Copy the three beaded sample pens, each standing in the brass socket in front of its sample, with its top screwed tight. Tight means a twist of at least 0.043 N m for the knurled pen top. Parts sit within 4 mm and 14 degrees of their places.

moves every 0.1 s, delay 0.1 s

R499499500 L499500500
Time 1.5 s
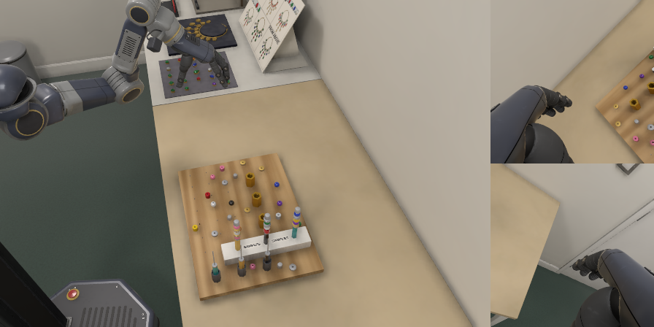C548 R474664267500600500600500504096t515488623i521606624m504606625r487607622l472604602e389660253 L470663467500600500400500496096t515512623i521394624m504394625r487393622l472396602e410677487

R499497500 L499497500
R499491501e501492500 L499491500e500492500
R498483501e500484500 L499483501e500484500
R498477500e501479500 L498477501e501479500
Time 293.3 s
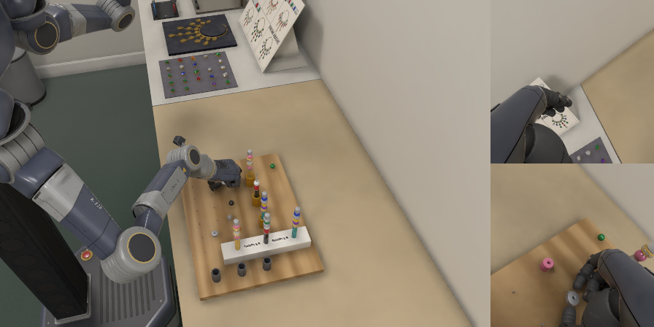C548 R482739443501600505585496552013t517527606i517567608m507544574r490540566l479539559e441678350 L462639536500600500403500477096t515512623i521394624m504394625r487393622l472396602e399653544

hold
Rt500504500i500495500
Ri500495500
R500498499t500502500i500495500
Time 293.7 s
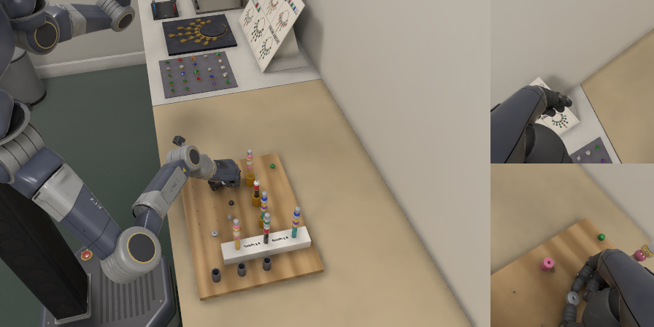C548 R482739443501600505585497552007t517531606i518562608m507544574r490540566l479539559e441678350 L461639536500600500403500477096t515512623i521394624m504394625r487393622l472396602e399653544

R500493499t500499500i500499499r500500499
R500482499500500500500t501501499i501498498m500500497r500500497l500500498e508490498
R499471499i500499498
R499458499t500503499i500497499m500500497r500500497l500500497
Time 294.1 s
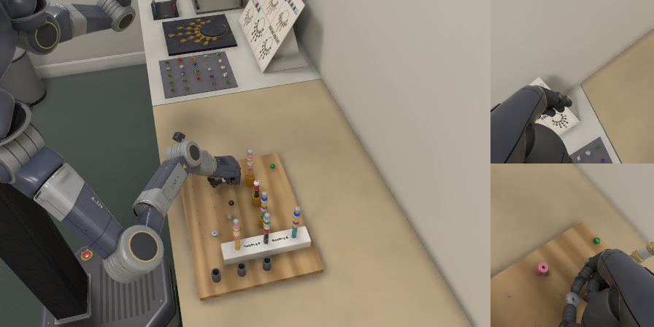C548 R483732443501600505586497552006t518531606i518560607m507544572r490540564l479539558e444675349 L462639536500600500403500477096t515512623i521394624m504394625r487393622l472396602e399653544

R500446499m500500497r500501497e516476497
R504441496l500501498e517471496
R510443490e514470493
R520454481m500500499r500501499
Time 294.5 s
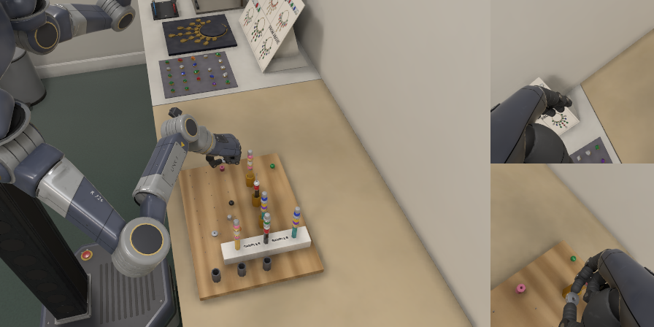C548 R484710442501600505586496552005t518532606i518560608m507544569r490541561l478540555e449667347 L462639536500600500403500477096t515512623i521394624m504394625r487393622l472396602e399653544

R530468473t500502499i501496499m500500498r500501498l501500499
R536483468
R537495467t500501499i501497499e494491485
R530501474e496494490
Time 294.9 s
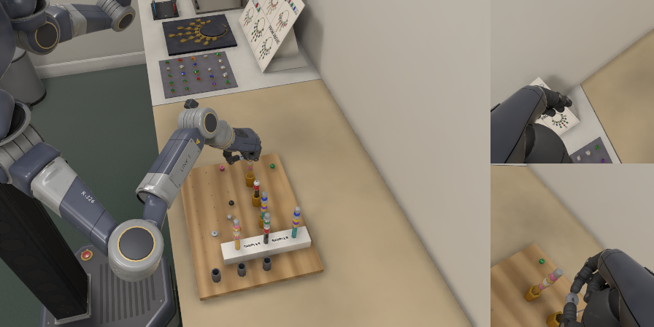C548 R500698428501600505585497552005t518532607i518560608m507544567r490541560l479540554e449657339 L462639536500600500403500477096t515512623i521394624m504394625r487393622l472396602e399653544

R519502483i500497498m500500501
R508501492
R502500497
Rm500500499
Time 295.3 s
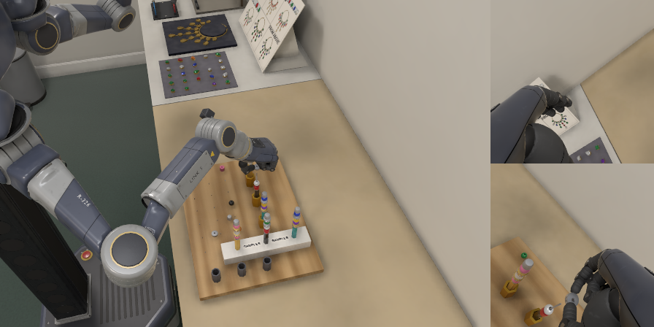C548 R506699424501600505585497552005t518532606i518560608m507544568r490541560l479540554e448656337 L462639536500600500403500477096t515512623i521394624m504394625r487393622l472396602e399653544

Rt500502499
Ri501496498
Rl500500499
Rt500502498
R498500500r500500499
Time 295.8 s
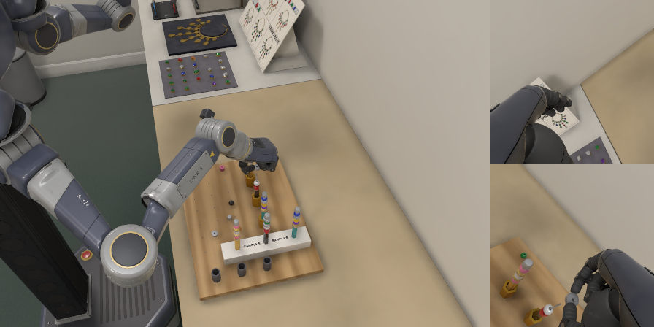C548 R506699424501600505585497552005t518532607i518560608m507544567r490541560l479540554e448656337 L462639536500600500403500477096t515512623i521394624m504394625r487393622l472396602e399653544

Rm500501499
Rl500501500
Rr500501499
hold
R498500500m500500499l501500499
R492501503500501500500
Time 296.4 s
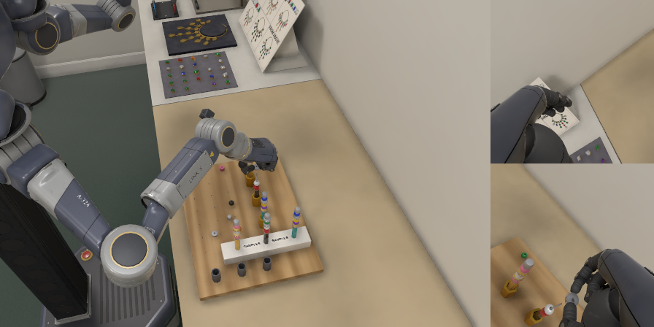C548 R506699424501600505585497552006t518532606i518560608m507545566r490542558l478541553e448656337 L462639536500600500403500477096t515512623i521394624m504394625r487393622l472396602e399653544

R484505507500503500500t500503498r500500499
R472510512500506500500
R461516517500508500500
R455524520499509500500e498521514
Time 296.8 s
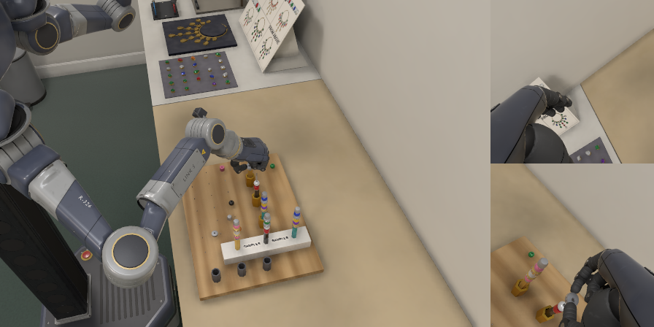C548 R499702427501600505588497548005t518532606i518560608m507545565r490542558l479541552e447660338 L462639536500600500403500477096t515512623i521394624m504394625r487393622l472396602e399653544

R455533520499509500500e497524517
R463544516500507500500e491529517
R473550511500505500500e487530514
R484547506500503500500e487524509
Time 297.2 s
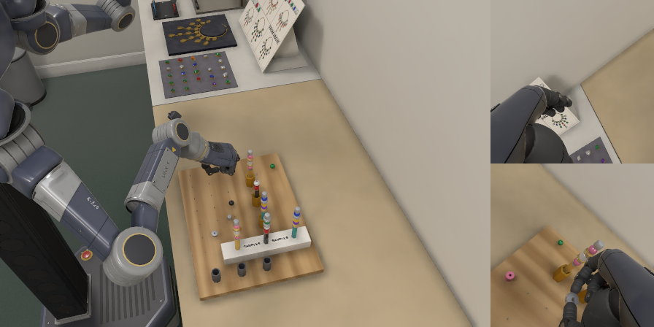C548 R480717435502600504593497536005t518532606i518560608m507545565r490542558l479541552e444671344 L461639536500600500403500477096t515512623i521394624m504394625r487393622l472396602e399653544

R492540502e489516506
R497528500
R499517499
R500511499
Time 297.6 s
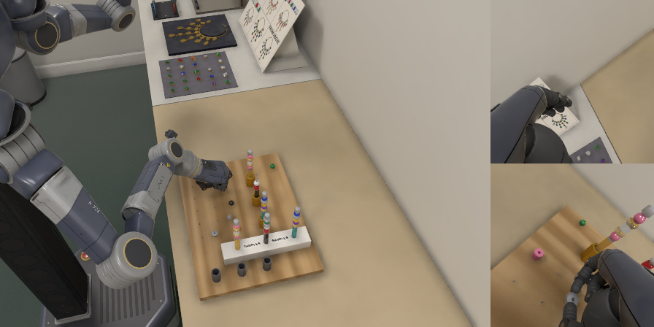C548 R476735437502600504594497533005t518532606i518560608m507545565r490542558l479541552e439679347 L462639536500600500403500477096t515512623i521394624m504394625r487393622l472396602e399653544

R500507499
R499503499
hold
hold
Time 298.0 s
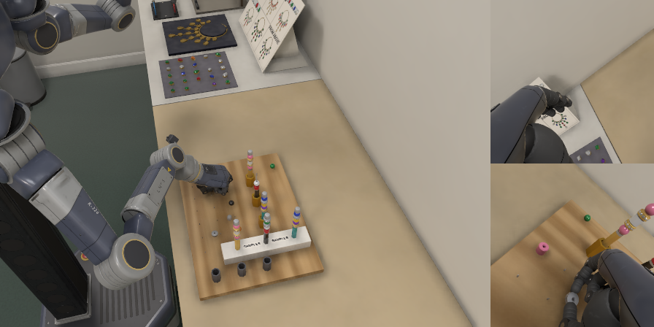C548 R476738437502600504594497533005t518532606i518561608m507545565r490542558l479541552e438680347 L462639536500600500403500477096t515512623i521394624m504394625r487393622l472396602e399653544

hold
hold
hold
Rt500502499
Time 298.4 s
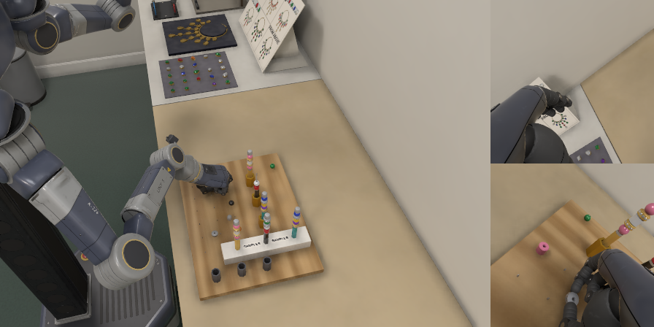C548 R476738437502600504594497533005t518532606i518561608m507545565r490542558l479541552e438680347 L462639536500600500403500477096t515512623i521394624m504394625r487393622l472396602e399653544

Rt500501499i500498499
Rt500499500i500501500
Rt500498500i500502500
Rt500496500i500503500
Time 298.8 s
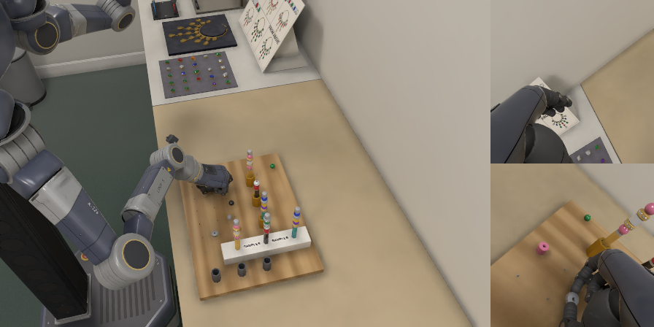C548 R476738437502600504594497533005t518532606i518561608m507545565r490542558l479541552e438680347 L462639536500600500403500477096t515512623i521394624m504394625r487393622l472396602e399653544

Rt500495500i500504500
Ri499505500m500499503r500500502l500499502
Ri499503500m500499505r500500504l501498503
Rm499500506r500499504l500499505
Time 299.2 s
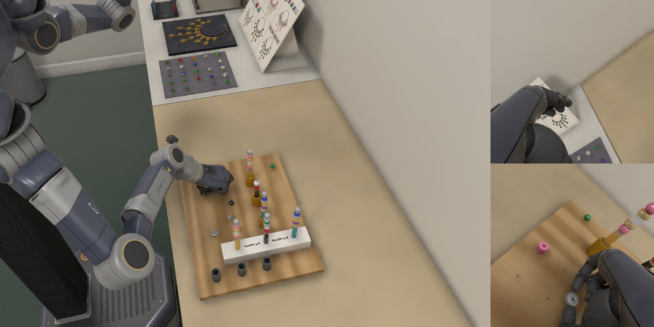C548 R476738437502600504594497533013t518527606i518565608m507544565r490542558l479541553e438680347 L462639536500600500403500477096t515512623i521394624m504394625r487393622l472396602e399653544

R499496499m499500506
R499490499r500500502l500500503
R500482499m500500503r500500502
R499474500l500500502e509490499
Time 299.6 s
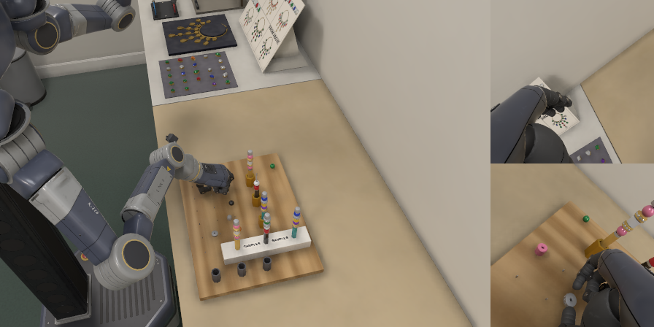C548 R476736437502600504594497533013t518527606i517567608m506544573r490541562l479539557e438680347 L462639536500600500403500477096t515512623i521394624m504394625r487393622l472396602e399653544

R499478500r500500502
R499489499l500500501
R499501498
R499509499r500499501
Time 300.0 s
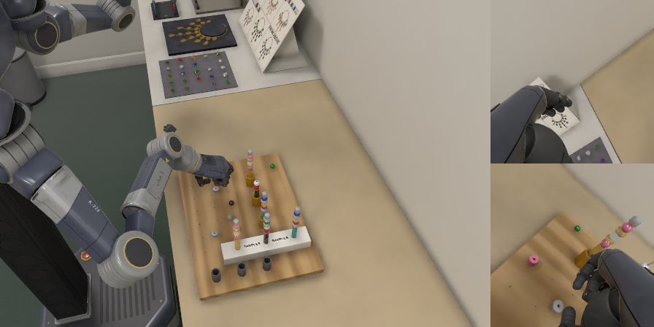C548 R476728437502600504594497534014t518527606i517567608m506544574r490541564l478539559e441677347 L462639536500600500403500477096t515512623i521394624m504394625r487393622l472396602e399653544

R499509499
R499504499
hold
Rr500500501
